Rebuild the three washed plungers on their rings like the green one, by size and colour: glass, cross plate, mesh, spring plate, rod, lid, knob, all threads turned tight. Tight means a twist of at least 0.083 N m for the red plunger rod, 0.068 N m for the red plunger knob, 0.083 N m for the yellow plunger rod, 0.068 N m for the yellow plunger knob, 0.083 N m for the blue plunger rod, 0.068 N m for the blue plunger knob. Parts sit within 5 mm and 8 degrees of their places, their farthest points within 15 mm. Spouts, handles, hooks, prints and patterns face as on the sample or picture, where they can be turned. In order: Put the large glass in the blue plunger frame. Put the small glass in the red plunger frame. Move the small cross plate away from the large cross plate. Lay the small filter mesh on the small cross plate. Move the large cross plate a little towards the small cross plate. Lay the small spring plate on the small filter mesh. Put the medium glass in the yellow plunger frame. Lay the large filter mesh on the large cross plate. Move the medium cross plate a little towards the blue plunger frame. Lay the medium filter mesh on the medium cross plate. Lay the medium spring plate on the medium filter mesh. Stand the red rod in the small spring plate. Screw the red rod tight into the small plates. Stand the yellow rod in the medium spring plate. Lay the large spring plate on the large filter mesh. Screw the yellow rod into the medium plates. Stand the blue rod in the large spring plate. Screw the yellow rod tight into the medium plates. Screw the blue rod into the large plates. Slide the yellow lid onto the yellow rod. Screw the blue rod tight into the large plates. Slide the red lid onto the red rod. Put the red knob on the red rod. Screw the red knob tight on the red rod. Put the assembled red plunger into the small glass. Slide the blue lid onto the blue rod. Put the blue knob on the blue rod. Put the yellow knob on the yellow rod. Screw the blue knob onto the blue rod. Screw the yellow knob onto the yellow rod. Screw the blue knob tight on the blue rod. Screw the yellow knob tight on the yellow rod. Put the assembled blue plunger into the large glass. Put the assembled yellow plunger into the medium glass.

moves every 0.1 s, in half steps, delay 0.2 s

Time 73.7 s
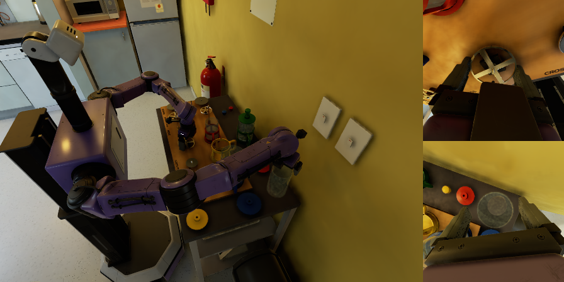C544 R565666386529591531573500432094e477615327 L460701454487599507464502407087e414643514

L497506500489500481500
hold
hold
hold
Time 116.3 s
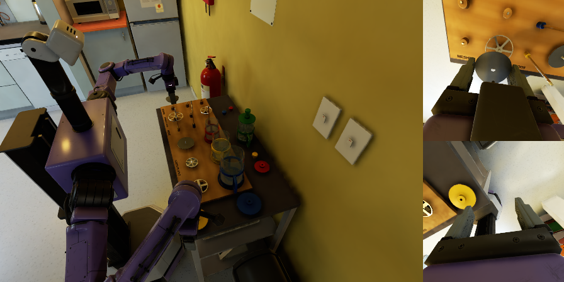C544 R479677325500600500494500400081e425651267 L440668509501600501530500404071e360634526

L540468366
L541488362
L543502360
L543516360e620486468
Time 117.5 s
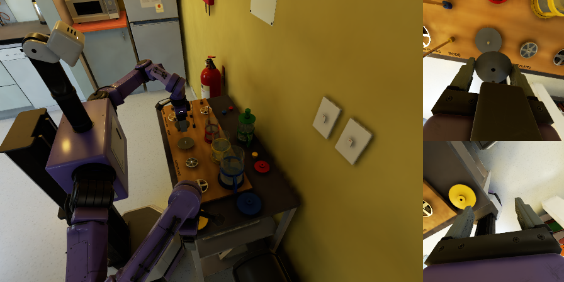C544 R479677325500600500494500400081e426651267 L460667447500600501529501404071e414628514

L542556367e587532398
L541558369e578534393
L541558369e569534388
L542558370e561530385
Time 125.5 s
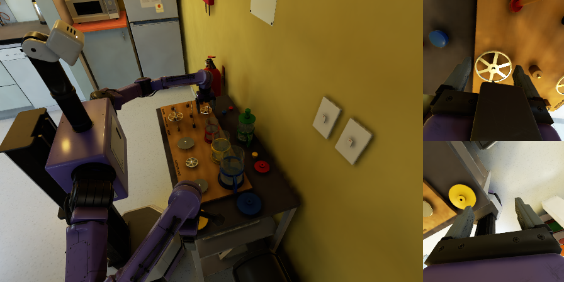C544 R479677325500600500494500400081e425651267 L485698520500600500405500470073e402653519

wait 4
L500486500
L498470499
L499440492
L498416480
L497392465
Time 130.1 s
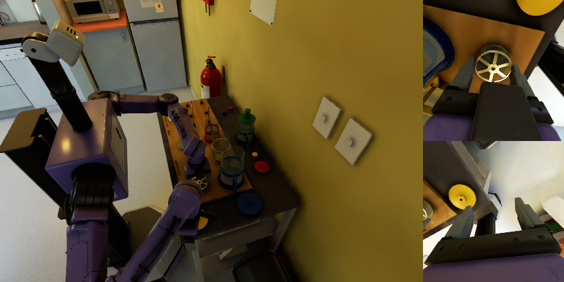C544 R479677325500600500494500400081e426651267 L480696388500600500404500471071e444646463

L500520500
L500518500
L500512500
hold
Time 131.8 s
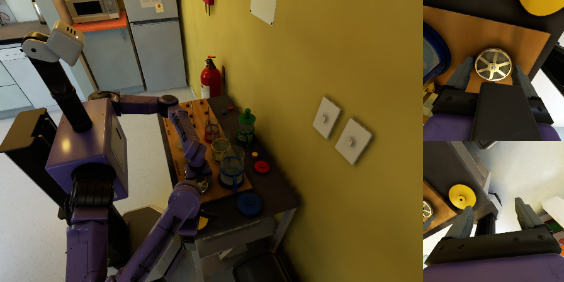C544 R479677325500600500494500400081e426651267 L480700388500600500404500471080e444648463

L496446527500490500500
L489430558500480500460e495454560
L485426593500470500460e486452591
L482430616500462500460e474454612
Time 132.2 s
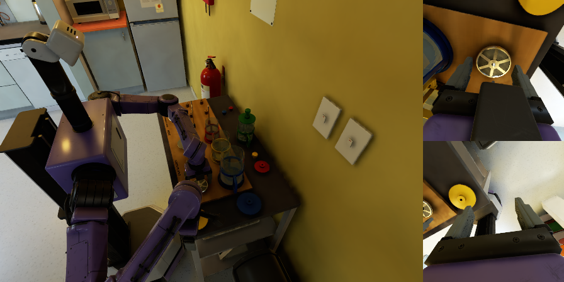C544 R479677325500600500494500400081e426651267 L480696388500600500405500470080e444646464

L485438631500456500472e465454618
L487442635500454500500e454454619
L491444639500452503500e445450614
L493446640500452503500e439454605
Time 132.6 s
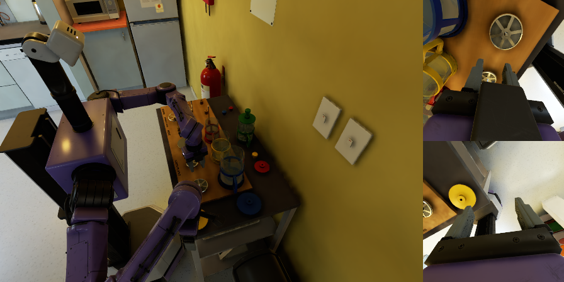C544 R479677325500600500494500400081e426652267 L477685404501600500412501453034e441638480

L497446641500452503500e435456594
L503444641502452501500e430460588
L509446640502452501500e430466578
L513450641502450501500e428468571
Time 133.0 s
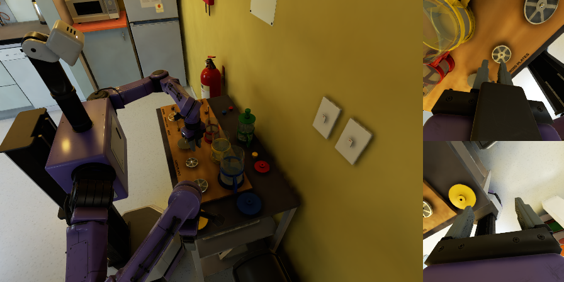C544 R479677325500600500494500400081e426651267 L476677426500600500427500432022e432631497

L517458642502450501500e433480562
L522468646502448501500
L528474645500450500500
L533482644500450500500
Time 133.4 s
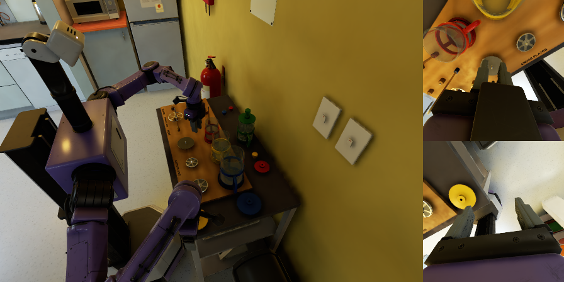C544 R479677325500600500494500400081e426651267 L477668448500600500448500415022e420626509

L537484642500450500500e460498527
L541490641502450501500e472502519
L544498635502452501500e483508512
L545510623503456500500e496510505
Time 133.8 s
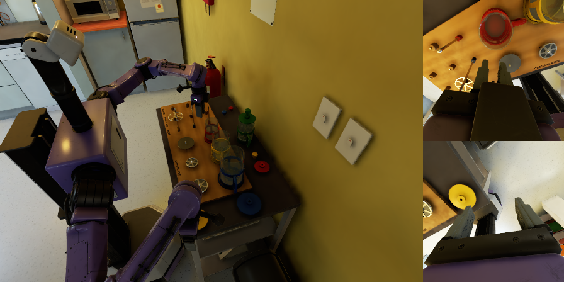C544 R479677325500600500494500400081e426651267 L481665471500600499473500404022e411625515

L536520596501466498500
L526524567501476498500
L514518537
hold
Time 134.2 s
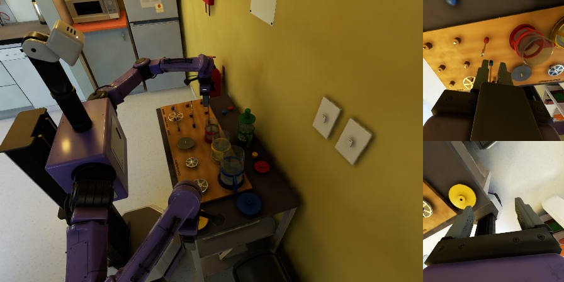C544 R479677325500600500494500400081e426651267 L488665491500600500498500400022e410626516

hold
hold
hold
hold
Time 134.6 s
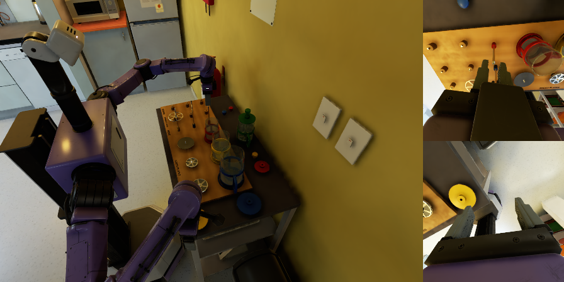C544 R479677325500600500494500400081e426651267 L490668496500600500503500400022e410627517

L501514498
L501532498
L501556498
L500572500
L500570500e499532504
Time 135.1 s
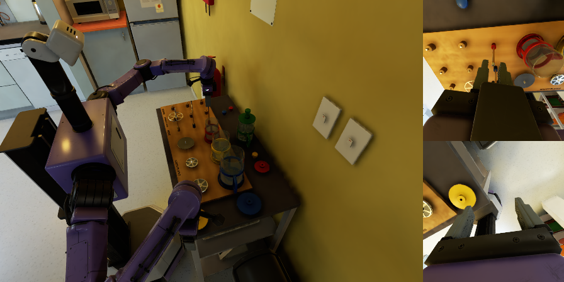C544 R479677325500600500494500400081e426651267 L490670496500600500503500400022e410628517

L500556500e498526503
L500532500500500500500e499518502
Le503510500
hold
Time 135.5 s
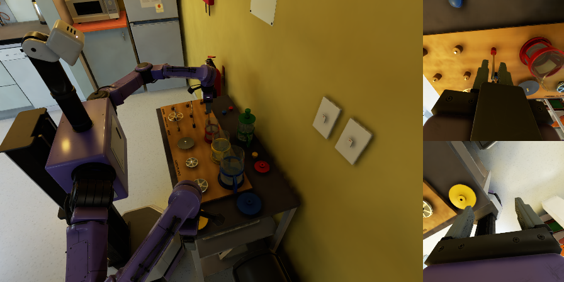C544 R479677325500600500494500400081e426651267 L490681496500600500503500400022e409632517

hold
hold
L500500500500500500478
hold
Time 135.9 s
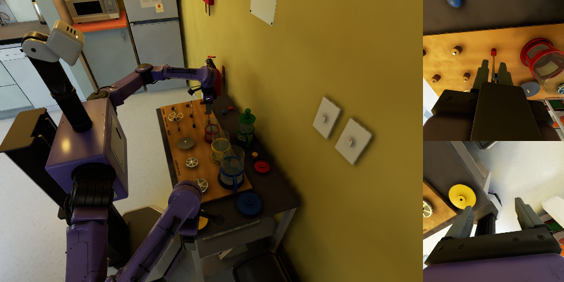C544 R479677325500600500494500400081e426651267 L490682496500600500503500400022e409634517

hold
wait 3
L500488500
L497472498500498500500
L484452482500492500500
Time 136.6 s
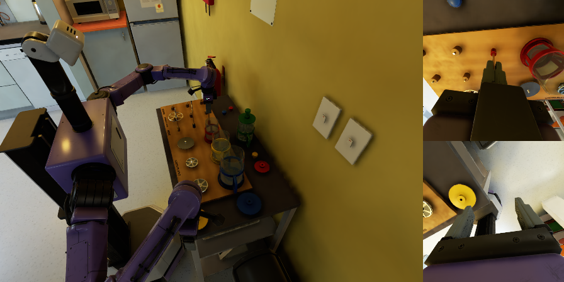C544 R479677325500600500494500400081e426651267 L490682496500600500503500400005e409634517

L468442459500486500500
L447450429500476500500
L432464405500468500500e477474510
L427482386499460502500
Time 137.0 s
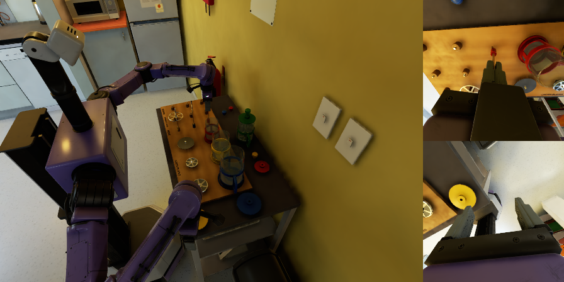C544 R479677325500600500494500400081e426651267 L488676493500600500507500400005e408630518

L431492375499458502500
L438496369499456502500
L446496365499456502500e527470478
L456496363499456502500
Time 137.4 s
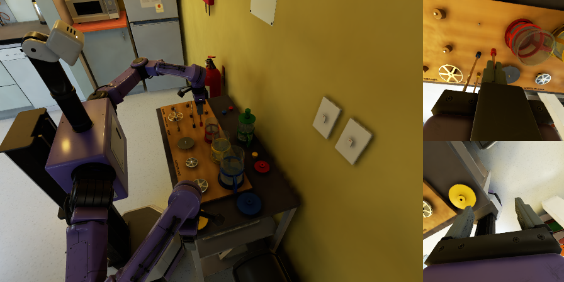C544 R479677325500600500494500400081e426651267 L478672477500600501525500403005e406626519

L466496360499456502500
L477498359500456500500e565462442
L487500356500456500500
L496504361498460499500
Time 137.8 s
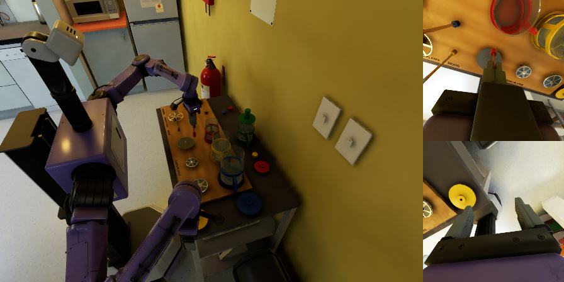C544 R479677325500600500494500400081e426651267 L471671456500600501548501412005e411620514

L503508372498462499500e566470420
L506514400498472499500
L508514429498480499500
L506512461
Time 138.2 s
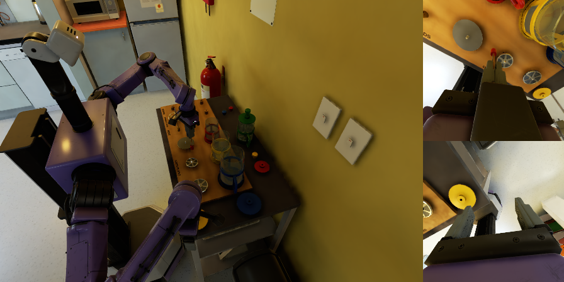C544 R479677325500600500494500400081e426651267 L470671434500600501567501425005e423614502

hold
hold
hold
hold
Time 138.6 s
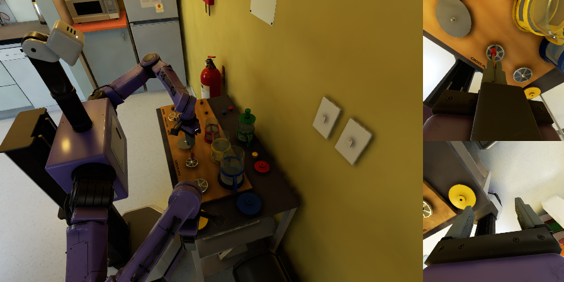C544 R479677325500600500494500400081e426651267 L471673425500600501573500432005e428613496

L498502493
L496504486
L492506478
L492508478
L494510482
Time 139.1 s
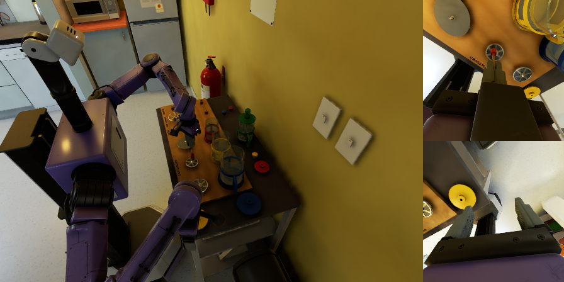C544 R479677325500600500494500400081e426651267 L471674424500600500573500432005e428613495

L497514490
L498516496e504514501
L499514502
L499510502
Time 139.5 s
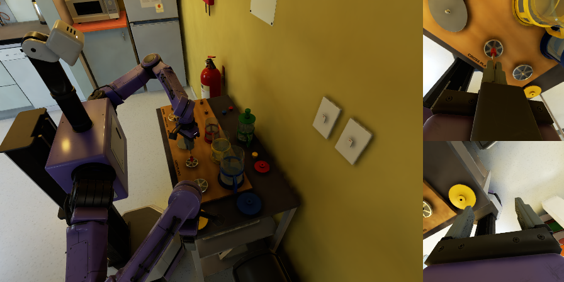C544 R479677325500600500494500400081e426651267 L470675421500600501573500431005e429612493

hold
hold
L500502500500524500500
L500502500500552500500e505524507
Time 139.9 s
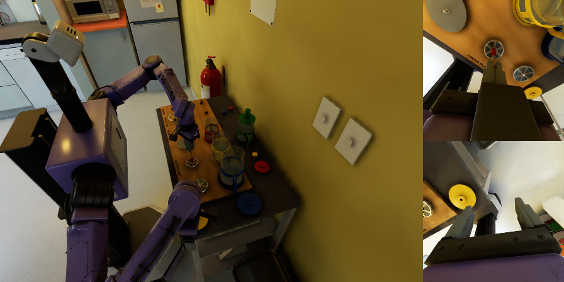C544 R479677325500600500494500400081e426651267 L470677421500600500573500432005e430614494

L500502500500590500500
L500502500500614500500e511552509
L500502500500630500500
L500502500500636500500e511560506
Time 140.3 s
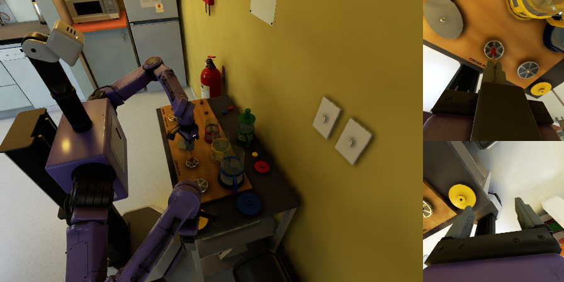C544 R479677325500600500494500400081e426651267 L470677421500600500557500418005e430616494

L500502500500638500500e510562503
L500502500500640500500
L500502500500640500500e508562499
L500502500500640500500
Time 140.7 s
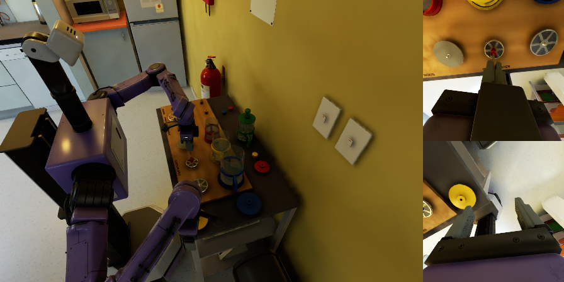C544 R479677325500600500494500400081e426651267 L470677421500600500489500401005e432625495

L500502500500638500500e509560495
L500502500500638500500
L501502498500638500500e505566491
L501502498500640500500
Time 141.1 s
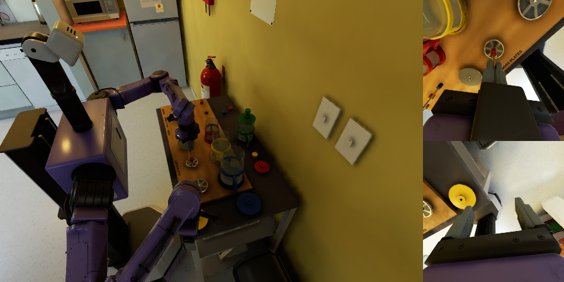C544 R479677325500600500494500400081e426651267 L470677421500600500423500436005e433634495

L500502500500640500500e503562487
L500502500499638502500
L500502500499638502500
L500502500499634502500e501526493
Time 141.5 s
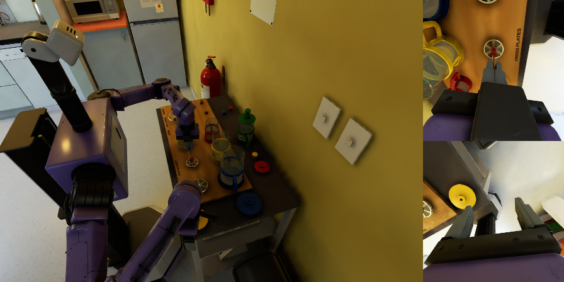C544 R479677325500600500494500400081e426651267 L470677421500600500400500507005e434643493

L500502500500622500500
L500502500498600499500e499502502
L500502500500566500500
hold
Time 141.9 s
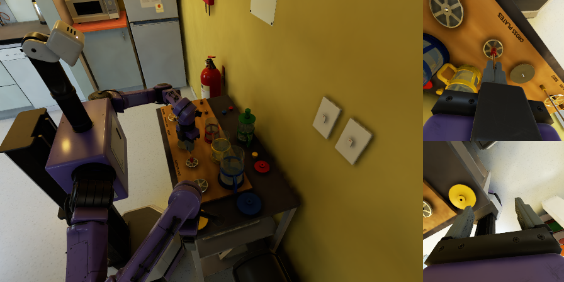C544 R479677325500600500494500400081e426651267 L470677421500600500431499572005e434648492

L500502500500514500500
hold
hold
hold
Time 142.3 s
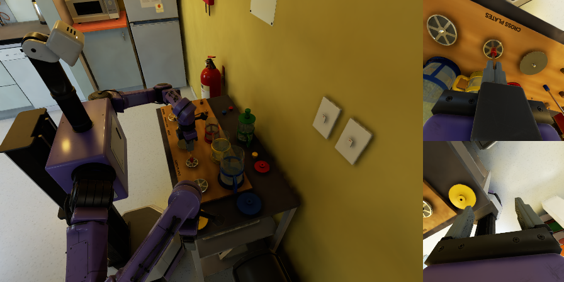C544 R479677325500600500494500400081e426651267 L470677421500600500455500589005e434648492

L500502500500498500510
hold
hold
hold
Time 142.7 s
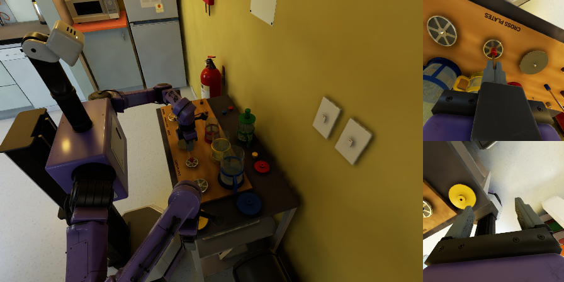C544 R479677325500600500494500400081e426651267 L470677421500600500456500590011e434648492

L500500500500486500500
L500500500500462500500
L500500500500428500500
L500500500500398500500e498458512
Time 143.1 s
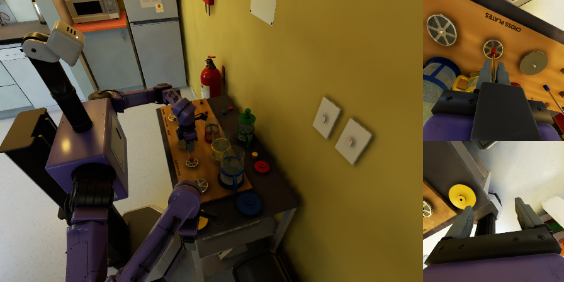C544 R479677325500600500494500400081e426651267 L470677421500600500452500588015e434648492

L500500500500376500500
L500500500498366499500e496450512
L500498500498362499500
L500498500498360499500e495446506
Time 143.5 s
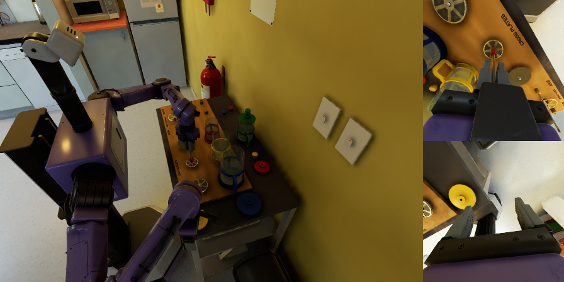C544 R479677325500600500494500400081e426651267 L470678421500600500414500551015e434642494

L500498500500360500500
L500500500500360500500e494444501
L500500500500362500500e492446504
L500500500500362500500
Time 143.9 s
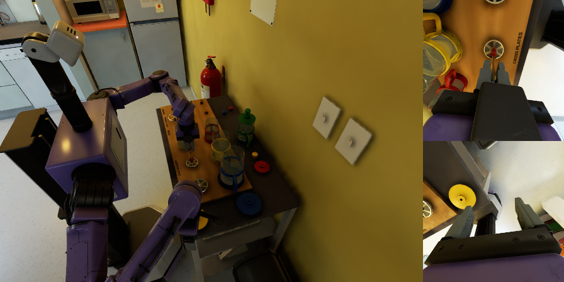C544 R479677325500600500494500400081e426651267 L470677421500600500403500477015e433633495

L499500502500362500500e491448498
L499500502500360500500
L500500500498360499500e489448494
L500498500498360499500
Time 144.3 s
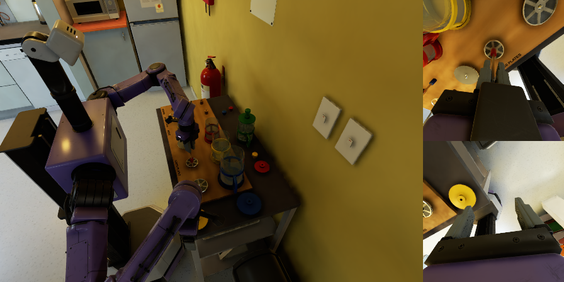C544 R479677325500600500494500400081e426651267 L470677421500600501446501416015e432623495

L500498500498362499500e487446490
L500498500500362500500
L500500500500362500500e487448484
L502500501500360500500
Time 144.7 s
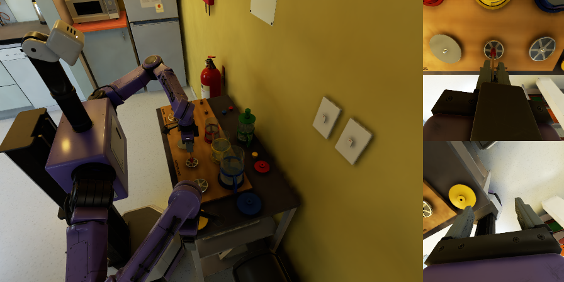C544 R479677325500600500494500400081e426651267 L470677421500600500519500402015e430614494

L500500500498370499500e484452482
L500498500498386499500
L499498502500416500500
L499498502500450500500
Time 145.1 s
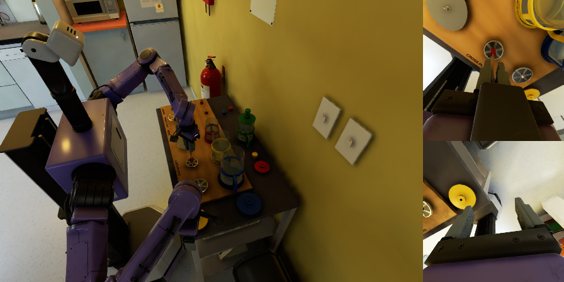C544 R479677325500600500494500400081e426651267 L470678421500600501581500441015e428605491

hold
L500500500
hold
hold
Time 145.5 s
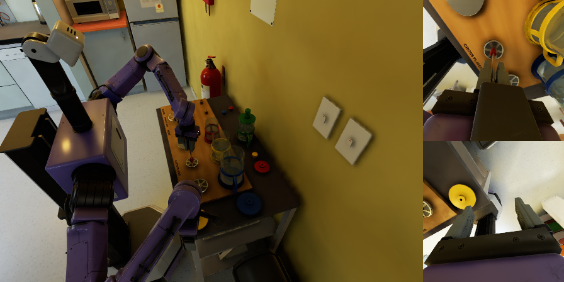C544 R479677325500600500494500400081e426651267 L470677421500600501595500467015e426600489

L500500500500500500485
hold
hold
hold
L500500500500514500500
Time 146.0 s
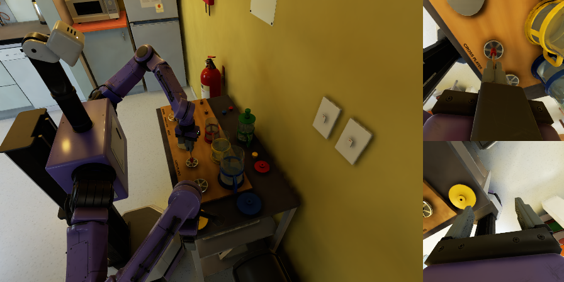C544 R479677325500600500494500400081e426651267 L470677421500600501595500468005e426600488

L500500500500538500500
L500500500500572500500
L500500500500602500500e514542521
L500500500500624500500
L500500500499634502500e517558524
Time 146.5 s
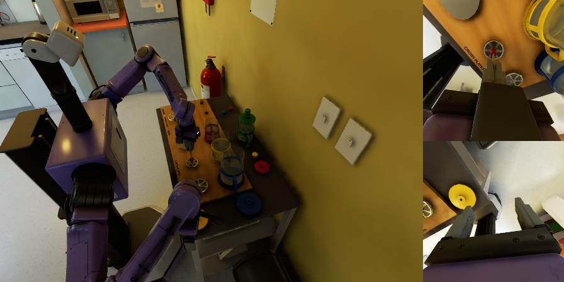C544 R479677325500600500494500400081e426651267 L470677421500600501588500453005e426602489

L500500500499638502500e515560522
L500500500499638502500
L500500500500640500500e513560516
L500500500500640500500
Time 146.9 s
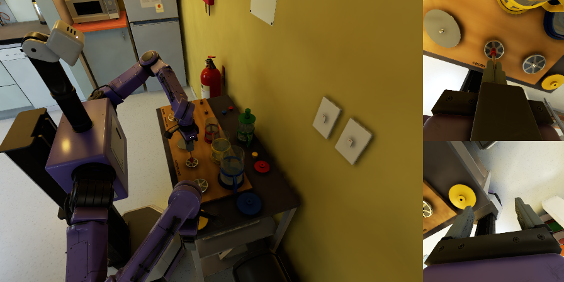C544 R479677325500600500494500400081e426651267 L470677421500600501537501407005e429610493

L500500500500640500500e511562512
L500502500499638502500
L500502500499638502500e512562504
L500502500499638502500
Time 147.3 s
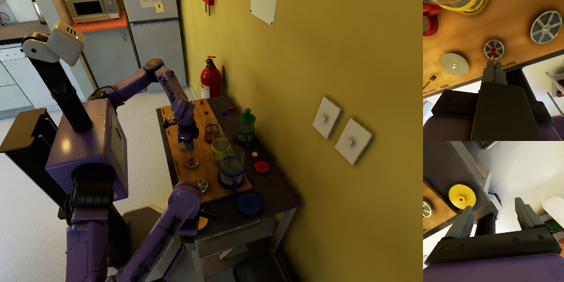C544 R479677325500600500494500400081e426651267 L470677421500600501462501407005e431619495

L500502500500640500500e509560502
L500502500500640500500e507562501
L500502500500640500500
L500502500500640500500e505560494
